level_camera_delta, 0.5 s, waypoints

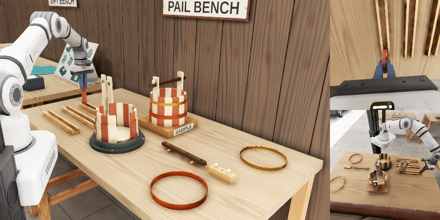R -432 431 1508, 0 100 0, -73 0 -68, 10. Base. Camera 547, 0 35 94, 100 -1 0

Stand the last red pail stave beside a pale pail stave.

R501477500500500500490 B500500500
